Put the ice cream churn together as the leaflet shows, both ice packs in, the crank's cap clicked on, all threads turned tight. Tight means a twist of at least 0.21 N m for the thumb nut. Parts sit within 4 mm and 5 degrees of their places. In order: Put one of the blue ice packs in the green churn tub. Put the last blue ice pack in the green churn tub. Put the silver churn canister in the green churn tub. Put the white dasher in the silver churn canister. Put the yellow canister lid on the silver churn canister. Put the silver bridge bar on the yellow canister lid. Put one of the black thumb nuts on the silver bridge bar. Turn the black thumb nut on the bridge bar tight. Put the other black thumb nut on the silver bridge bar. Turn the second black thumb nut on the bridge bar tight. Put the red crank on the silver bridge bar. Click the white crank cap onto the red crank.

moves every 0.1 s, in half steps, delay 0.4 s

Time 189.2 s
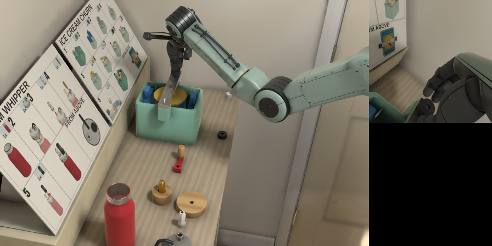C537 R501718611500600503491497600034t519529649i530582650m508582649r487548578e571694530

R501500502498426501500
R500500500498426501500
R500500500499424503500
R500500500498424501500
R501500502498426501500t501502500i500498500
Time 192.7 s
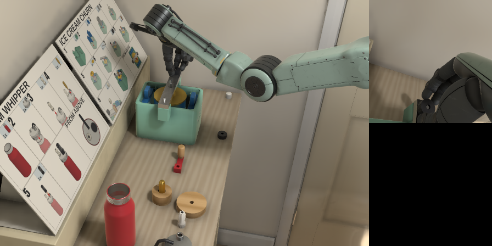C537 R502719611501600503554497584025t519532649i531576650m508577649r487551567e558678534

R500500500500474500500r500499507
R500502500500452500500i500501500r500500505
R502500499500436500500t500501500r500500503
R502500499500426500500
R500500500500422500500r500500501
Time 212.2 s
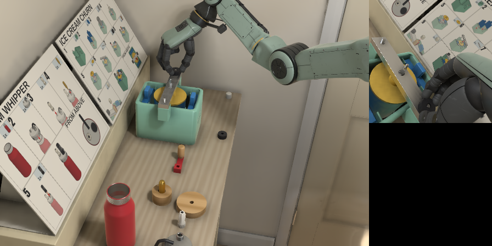C537 R502719611497600500401497483019t519537648i531574649m507574648r487550569e581683553

R497500499502570499500
R497500499502570499500
R497500499502570499500
R498500501502556499500t508529490m499487494r499501500
R498500501502530499500
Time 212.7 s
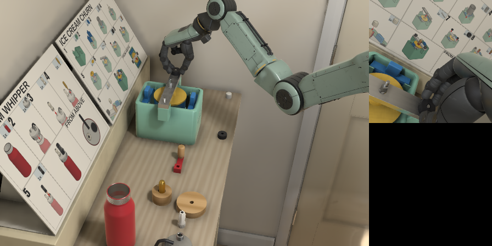C537 R501719610497600501412497547019t518536648i531574649m508574649r487551568e583696540

R499498503
R499498503500502500500t512529489
hold
hold
R499500503500534500500t513529489
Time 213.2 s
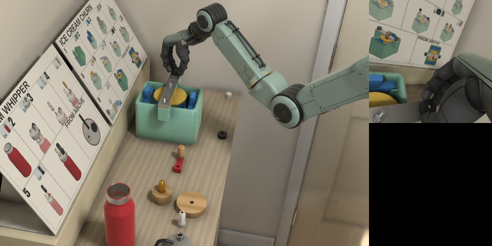C537 R501719610498600503436497577018t514537647i531573649m507575649r486552567e581699534

R499500503500566500500
R499500503502578499500
R500498504502580499500t518529490m500486494
R496498502500558500500
Rt522529490i496487495m500491496
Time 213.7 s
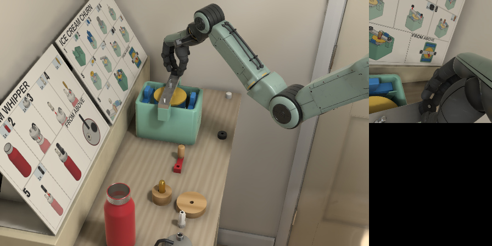C537 R501719610498600502455497589018t512537647i532573649m507575649r486552568e578698532

Rt525529489
R496496500503504501500
Rt527529489i497486495
Rt519527491i497487495
Rt512512498i498494499m500496499
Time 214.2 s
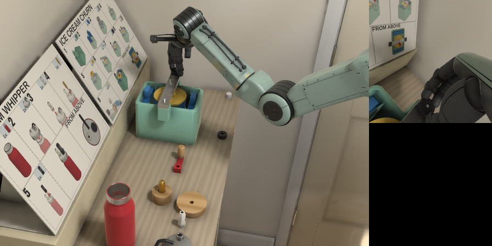C537 R502719611500600502492498600015t508538646i531573649m508571648r486552568e572694530

Rt500499500i499500500m500501500
Ri500501500
Rt501499500
Rt501499500i500501500m500501500
Rt501498500i500502500m500502500
Rt503493500i500507500m500506500r500499502
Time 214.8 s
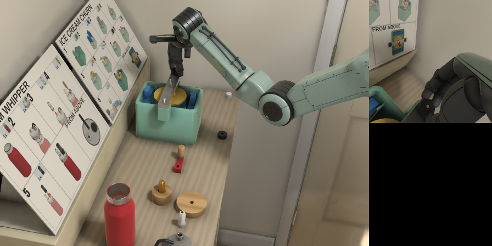C537 R501719611500600503493497600018t507537646i531574649m507573648r486552568e572694530

Rt509491502i500509501m501510501r500498506
Rt512492502m501511501r501497508
Rt508497501i500503500m501505501r501498508
Rt505500501m500501501r501499506
Rt503501501i500499500r500500504
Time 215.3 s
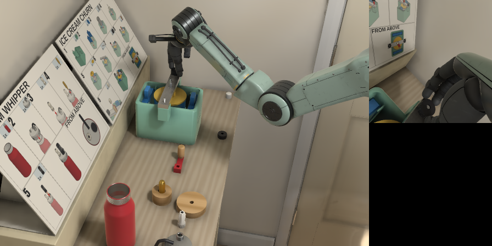C537 R501719611500600504494496600031t510530647i531581649m508579648r486551570e571694530

hold
Rt502502500
hold
R500486500
R502462499t501500500i500501500
R521452484498498501500t500497500i500503500m500503500
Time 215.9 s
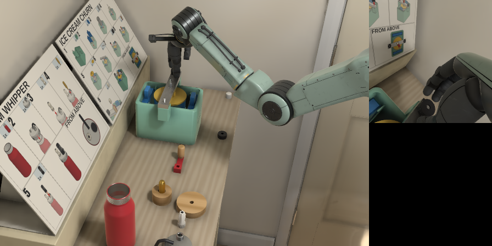C537 R501719611500600503494497600037t519528649i531583650m508584650r487549579e571694530

R550458465497494499500
R572476451499494498500t499497500m500502500
R580490445500494500500
R581506444497494499500
R580516445496496497500
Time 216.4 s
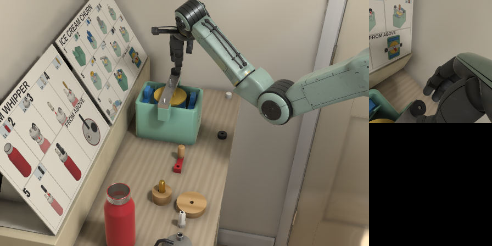C537 R506710607499600503492497600040t520527649i531586650m508586650r487549579e573696529

R570540452496496497500
R557566462496494497500
R545582470496494497500
R537588476497494499500
R530594480500494500500
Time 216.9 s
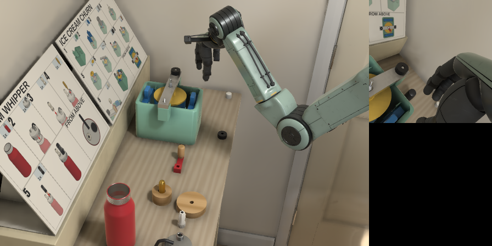C537 R527713593499600503487497599042t520526649i531586650m508587650r487549579e588710519

R527594482500496500500
R525588483499496498500
R524580485500496500500
R519564488498496501500
R513544491
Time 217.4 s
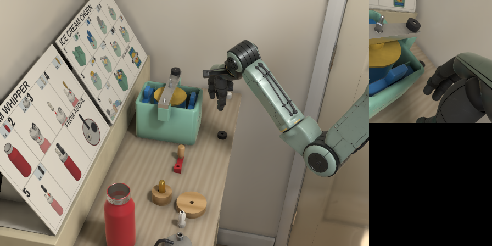C537 R537737586500600501481499598042t520526649i531586650m508587650r487549579e605720507

R506524495
hold
hold
R500500500
hold
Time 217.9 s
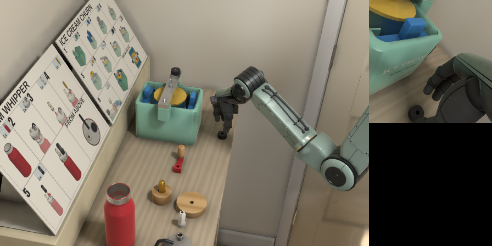C537 R541753583500600500478500598042t520526649i531586650m508587650r487549579e613723500

R502504499
R502518499
R502528499t500503500i500498500m500497500
R500530500t500502500i500499500m500499500
R500528500t500508499i499497500m500497499r500500499
R499526498t500502500i500498500m500498500r500500501
R499522498t500503500i500498500m500498500r500499500
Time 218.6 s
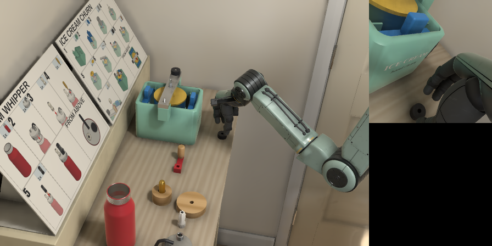C537 R542755583500600500478500598042t520526649i531586650m508587650r487549579e614724499

R500512500t500498500i501500500m500501500r500500501
Rt500501500i500499500m500499500
Rt500499500
Rt500501500i500498500m500498500
Rt500504500i500495500m500495500
